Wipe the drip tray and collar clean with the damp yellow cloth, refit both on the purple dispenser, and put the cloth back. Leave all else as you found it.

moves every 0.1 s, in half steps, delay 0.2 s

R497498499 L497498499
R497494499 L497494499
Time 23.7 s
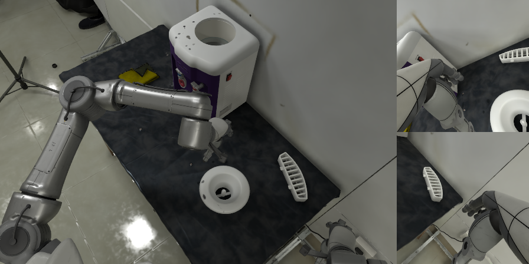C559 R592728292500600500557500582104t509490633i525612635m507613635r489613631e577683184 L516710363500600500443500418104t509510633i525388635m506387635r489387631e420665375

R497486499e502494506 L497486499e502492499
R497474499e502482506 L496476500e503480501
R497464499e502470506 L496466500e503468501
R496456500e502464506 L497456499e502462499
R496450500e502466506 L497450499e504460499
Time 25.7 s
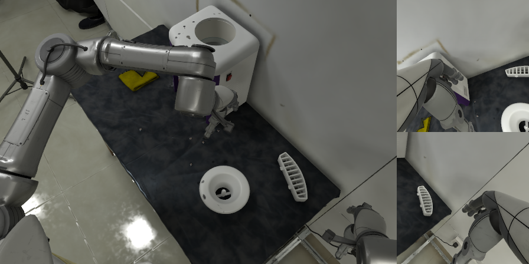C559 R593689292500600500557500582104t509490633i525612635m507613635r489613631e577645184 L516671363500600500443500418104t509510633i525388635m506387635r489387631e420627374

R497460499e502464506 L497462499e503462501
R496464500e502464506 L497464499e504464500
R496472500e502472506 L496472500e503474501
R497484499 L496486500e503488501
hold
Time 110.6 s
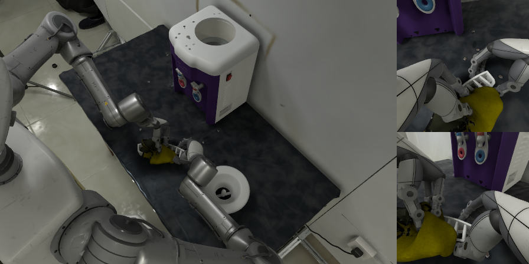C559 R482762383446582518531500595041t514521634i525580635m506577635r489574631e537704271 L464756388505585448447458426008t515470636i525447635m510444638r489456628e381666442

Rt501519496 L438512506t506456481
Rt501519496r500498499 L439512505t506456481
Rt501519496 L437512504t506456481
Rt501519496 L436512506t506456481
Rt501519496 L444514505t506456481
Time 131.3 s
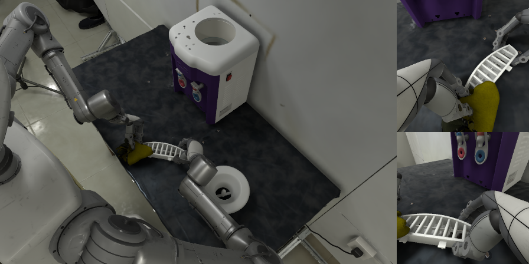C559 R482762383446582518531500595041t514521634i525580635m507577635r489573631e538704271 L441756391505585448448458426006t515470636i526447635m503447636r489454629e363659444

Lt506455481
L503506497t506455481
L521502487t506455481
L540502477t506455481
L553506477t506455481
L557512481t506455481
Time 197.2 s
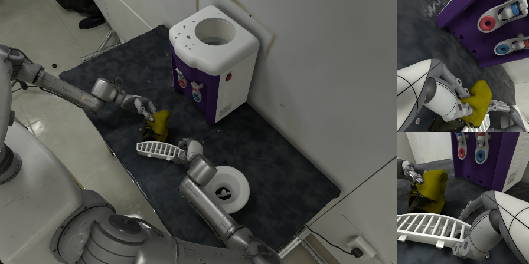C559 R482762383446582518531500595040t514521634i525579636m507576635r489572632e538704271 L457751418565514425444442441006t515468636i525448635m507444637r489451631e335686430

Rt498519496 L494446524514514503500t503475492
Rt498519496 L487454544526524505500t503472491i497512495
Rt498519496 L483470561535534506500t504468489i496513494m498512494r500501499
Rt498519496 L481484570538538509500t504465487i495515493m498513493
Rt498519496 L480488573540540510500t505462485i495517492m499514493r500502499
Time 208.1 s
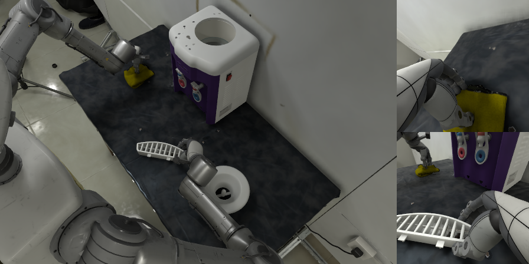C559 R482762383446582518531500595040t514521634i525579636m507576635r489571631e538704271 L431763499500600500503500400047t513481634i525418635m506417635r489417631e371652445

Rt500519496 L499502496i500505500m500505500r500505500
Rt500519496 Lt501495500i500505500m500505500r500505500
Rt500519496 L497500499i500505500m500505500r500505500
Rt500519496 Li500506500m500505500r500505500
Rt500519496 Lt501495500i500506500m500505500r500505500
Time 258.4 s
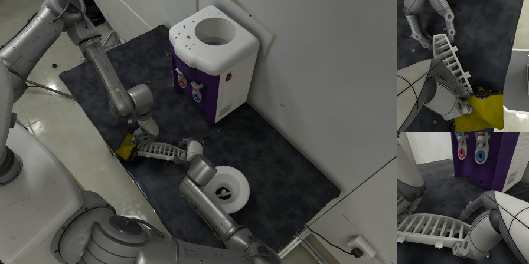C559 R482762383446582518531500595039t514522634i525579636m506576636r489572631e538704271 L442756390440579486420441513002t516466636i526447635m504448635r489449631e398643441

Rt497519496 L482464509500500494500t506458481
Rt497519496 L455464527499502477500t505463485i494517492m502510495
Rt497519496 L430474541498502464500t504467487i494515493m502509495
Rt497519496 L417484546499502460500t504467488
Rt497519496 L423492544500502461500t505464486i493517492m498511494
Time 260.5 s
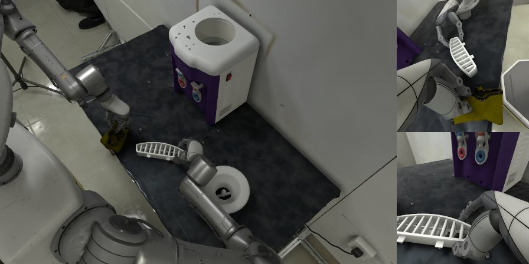C559 R482762383446582518531500595039t514522634i525578636m506576636r489572632e538704271 L422748403474595486404476515003t516465636i527446636m507445637r489449631e346641442

Rt496519496m501495498 Lt503477492
Rt496519496 L506498493499500503500t503473490i495514494m499511494
Rt496519496 L525496481498498512500t504471489i495515493
Rt496519496i500489498 L550494469496496523500t503475491i495513494m499510495e617480518
Rt496519496 L575494457494494535500t503475491i493512495e673468513
Rt496519496 L593494448495494541500t503471489i492513494m498511494e706466493
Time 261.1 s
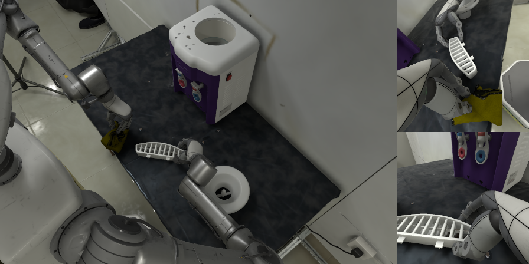C559 R482762383446582518531500595039t514522634i525578636m507576635r489572632e538704271 L425748401468594485406470515002t516465636i529448635m508445637r489449631e358640445

Rt496519496 L601494445495494541500t504468488i494517493m498512494e704470472
Rt496519496 L600496449496496534500t505464485i496520491m498513493
Rt496519496 L591504464499498518500t505461483i495521490m498514493
Rt497519496 L575512478t505459481i493521490
Rt497519496 L549516489t505459481
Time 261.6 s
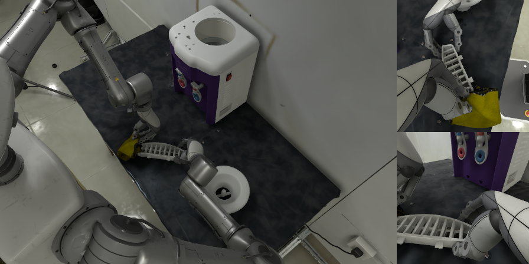C559 R482762383445582518531500595039t514522634i526578636m508576635r489572632e538704271 L452747387439576478421441513003t516465636i525447635m508446637r489449631e405635438

Rt497519496 L528518495t506459481
Rt497519496 L510520498t506459481m497513492
Rt497519496 L502522499t506459481
Rt497519496 L496524500t505459481e507516497
Rt497519496 L494520500t505459481m496513493
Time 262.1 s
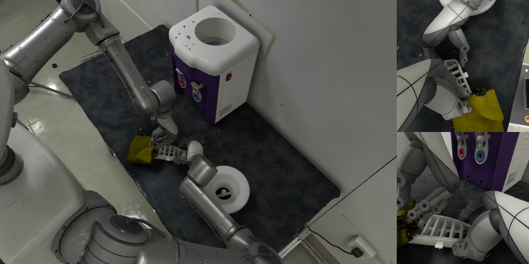C559 R482762383446582518531500595039t514521634i526578636m508576635r489572632e538704271 L460752386439576478420441513002t516465636i526448635m509446637r489449631e413641435

Rt497519496 L496510500t505459481
Rt497519496 Lt505459481
Rt497519496 Lt505459481
Rt497519496 Lt505459481
Rt497519496 L496500495t505459481
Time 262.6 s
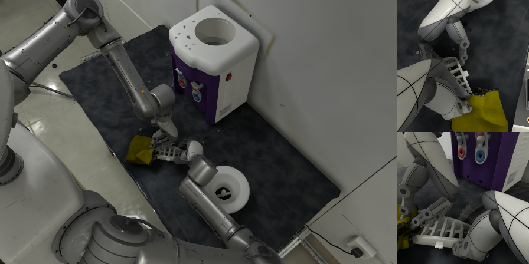C559 R482762383446582518531500595039t514522634i526578636m508576635r489572632e538704271 L460755386440577478420441512002t516465636i526448635m509446637r489449631e413642435

Rt497519496 L492502486501502497500t505459481
Rt497519496m499496499 L490502485t505459481
Rt498519496 L492502501t505459481
Rt498519496r500497499 L494502517t505459481
Rt498519496 L496504527t505459481
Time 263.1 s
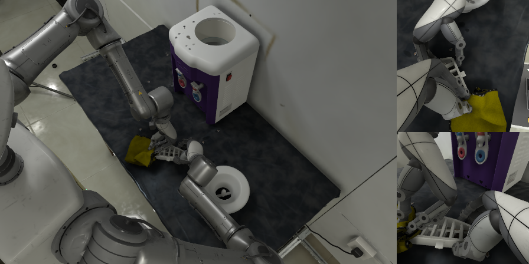C559 R482762383446582518531500595039t514522634i526578636m507576635r489572632e538704271 L459756385440577479420442513002t516465636i526448635m509446637r489449631e413642435

Rt498519496i498489497 L496504523t505459481
Rt498519496 L492502501t505459481
Rt498519496 L488502481t505459481
Rt498519496 L487504473t505459481
Rt498519496 L487504479t505459481
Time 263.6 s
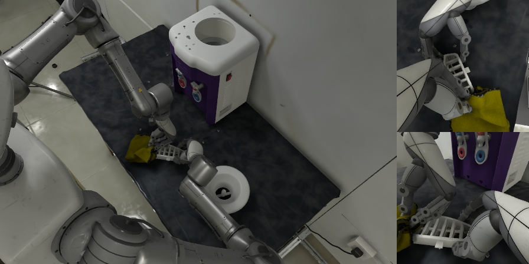C559 R482762383446582518531500595039t514521634i525578635m507576635r489572632e538704271 L458756386440577479420442513002t516465636i526448635m509446637r489449631e412643436

Rt498519496i499490498 L489504500t505459481
Rt498519496 L492506518t505459481
Rt498519496 L493506526t505459481
Rt498519496m500495499 L492504523t505459481
Rt498519496 L488504503t505459481
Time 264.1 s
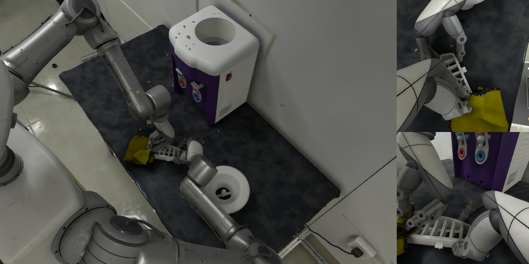C559 R482762383445582518531500595039t514522634i526578635m507576635r489572632e538704271 L457756387440577478420442513002t516465636i526448635m509446637r489449631e410643437

Rt498519496 L485506484t505459481
Rt498519496 L483508474t505459481
Rt498519496 L485506478t506459481
Rt498519496 L488506498t506458481
Rt498519496 L491506516t506458481
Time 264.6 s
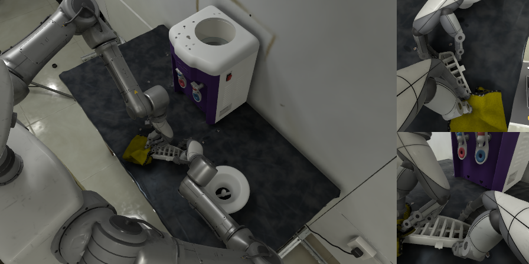C559 R482762383446582518531500595039t514521634i526578635m507575636r489572632e538704271 L455756385440578479420442513002t516465636i526448635m509447636r489449631e410643437

Rt498519496 L493506526t506458481
Rt498519496 L492506523t506459481
Rt498519496 L490506502t506458481
Rt498519496 L486506486t506458481
Rt498519496 L481504486t506459481
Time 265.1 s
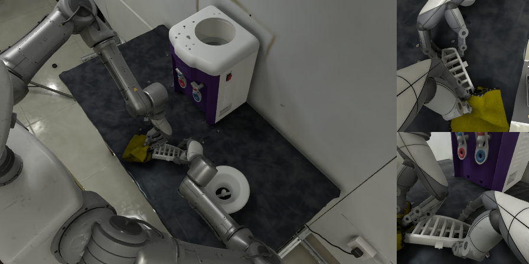C559 R482762383446582518531500595039t514521634i526578635m507575636r489572632e538704271 L454757389440577479420442513002t516465636i526448635m509447636r489449631e408643438

Rt498519496 L477504492t506459481
Rt498519496 L476506494t506459481
Rt498519496 L477506496t506459481
Rt498519496 L478508487t506459481
Rt498519496 L481508484t506459481
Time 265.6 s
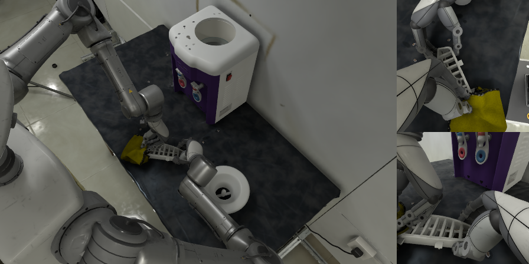C559 R482762383445582518531500595039t514522634i526578635m507575636r489572632e538704271 L451756387441578479420442513002t516465636i526448635m509447636r489449631e406643439

Rt498519496 L488508498t506458481
Rt498519496 L491508514t506458481
Rt498519496r500497499 L493506525t506458481
Rt498519496 L494506522t506458481
Rt498519496 L493506503t506458481
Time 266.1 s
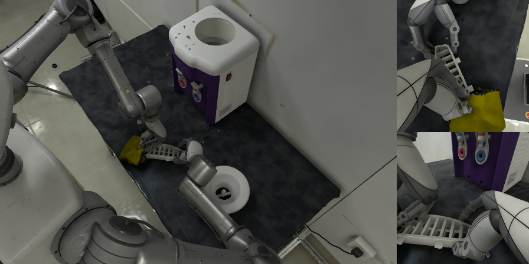C559 R482762383445582518531500595039t514522634i526578635m507575636r489572632e538704271 L449756388440577479420442513002t516466636i526448635m509447636r489449631e404643439

Rt498519496 L488506487t506458481
Rt498519496 L487506477t506458481
Rt499519496 L487506479t506458481
Rt499519496 L490506496t506458481
Rt499519496 L493506514t506458481
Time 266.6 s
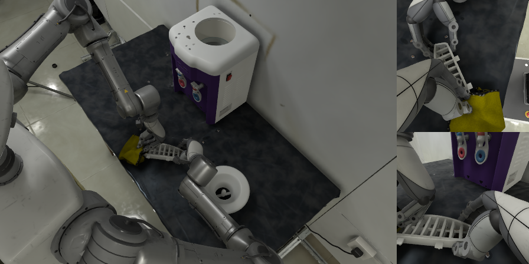C559 R482762383446582518531500595039t514521634i526578635m507575636r489572631e538704271 L448756385440577479420442513002t516466636i526448635m509447636r489449631e404644439

Rt499519496 L494506524t506458481
Rt499519496m499495498 L494506522t506458481
Rt499519496 L491506504t506458481
Rt499519496m500495498 L488506487t506458481
Rt499519496 L484506476t506458481
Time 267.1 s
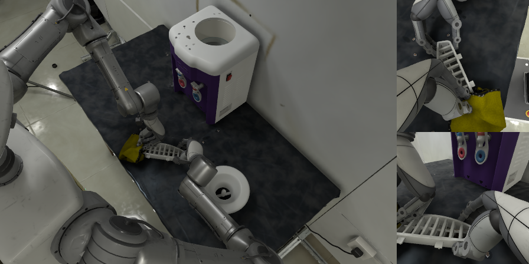C559 R482762383445582518531500595039t514521634i525578635m507575635r489572631e538704271 L448756389441577479420442513002t516466636i526448635m509447636r489449631e402643440

Rt499519496 L485506478t506458481
Rt499519496 L488506498t506458481
Rt499519496 L491508516t506458481
Rt499519496 L493508525t506458481
Rt499519496 L492506523t506458481
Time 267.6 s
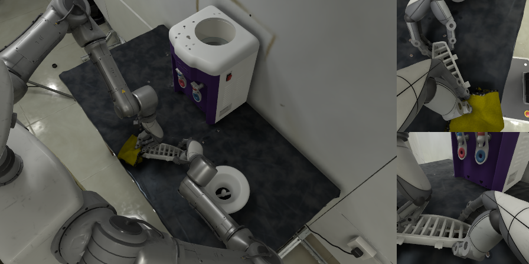C559 R482762383445582518531500595039t514522634i526578635m507575635r489572631e538704271 L446756387440577479420442513002t516466636i526448635m509447636r489449631e402644440

Rt499519496 L489508504t506458481
Rt499519496 L486508486t506458481
Rt499519496 L484506476t506458481
Rt499519496 L486506480t506458481
Rt499519496 L488508498t506458481
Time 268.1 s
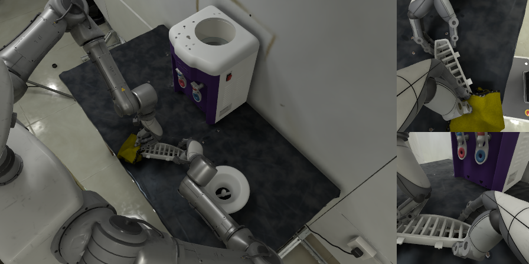C559 R482762383445582518531500595039t514521634i526578635m507575635r489572631e538704271 L445756386441578479420442513002t516466636i526448635m509447636r489449631e401644440

Rt499519496 L491508514t506458481
Rt499519496 L493506525t506458481
Rt499519496 L491508521t506458481
Rt499519496 L488508503t506458481
Rt499519496 L487506490t506458481
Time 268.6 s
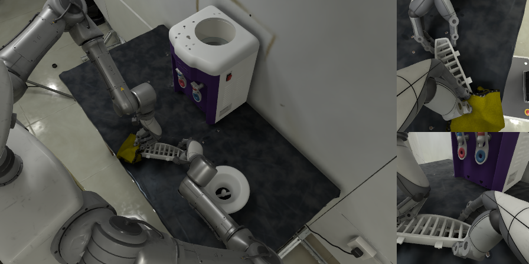C559 R482762383445582518531500595039t514522634i526578635m507575635r489571631e538704271 L445756389441577478420442513002t516466636i526448635m509447636r489449631e400643441

Rt499519496 L489506489t506458481
Rt499519496 L491508493t506458481
Rt499519496 Lt506458481
Rt499519496 Lt506458481
Rt499519496 Lt506458481
Rt499519496 L497492499t506458481
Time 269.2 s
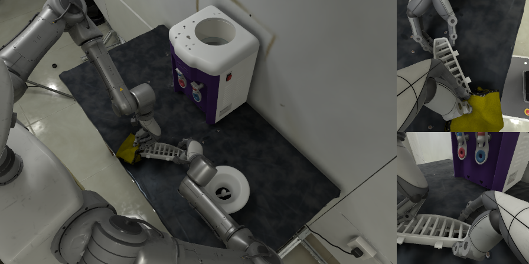C559 R482762383445582518531500595039t514522634i526578635m507575635r489572631e538704271 L444756388440578479420442513002t516466636i526448635m509447636r489449631e399643441

Rt499519496 L494474502t506458481
Rt499519496 L478464511500500494500t506458481
Rt499519496 L449466529502502478500t506458481
Rt499519496 L422474546505504464500t506459481
Rt499519496 L409482552505506459500t506459481
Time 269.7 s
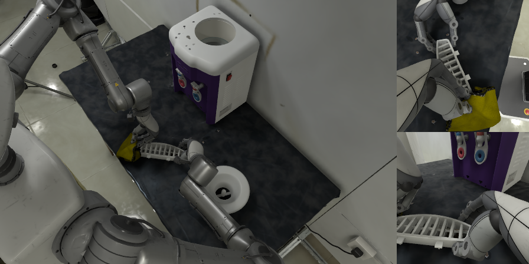C559 R483762383445582518531500595039t514522634i526578635m507575635r489572631e538704271 L440750391446582480416448513002t516465636i526448635m509446637r489449631e388639444

Rt499519496 L413490548505506464500t505459481
Rt499519496 L433496538503504471500t505459481
Rt499519496 L458498525503504480500t505459481
Rt499519496 L480500510t505459481
Rt499519496 L494500502t505460481
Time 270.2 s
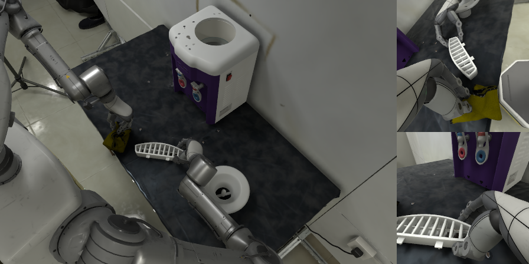C559 R482762383446582518531500595039t514522634i526578635m507575635r489572631e538704271 L422747403473595486404475515002t516465635i526447635m509446637r489449631e346641443

Rt499519496 L500500500500500500500t505460481
Rt499519496 L499498498t505460482
Rt499519496 Lt505460482
Rt499519496 Lt505460482
Rt499519496i498490498 Lt505460482
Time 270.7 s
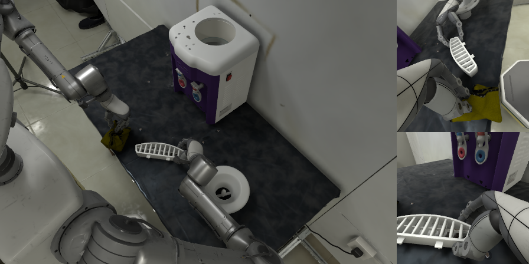C559 R482762383446582518531500595039t514522634i526578635m507575635r489572631e538704271 L421748403473595486404476515002t516464635i526447635m509446637r489449631e345641442

Rt499519496 L501500497t505460482
Rt499519496 Lt505460482
Rt499519496 L501498497t505460482
Rt499519496 Lt505460482
Rt499519496 Lt505460482
Rt499519496 Lt505460482
Rt499519496 L513498490499498507500t505460482
